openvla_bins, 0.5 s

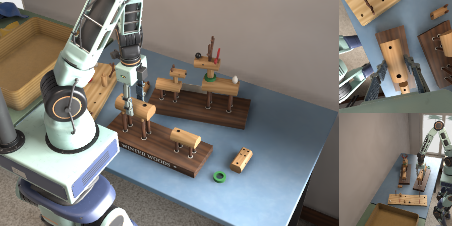R -118 -31 1575, 2 73 68, 50 -60 63, 56. Base. Camera 1208, -2 -73 -68

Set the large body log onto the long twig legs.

128 134 133 128 128 128 86 128 128 128
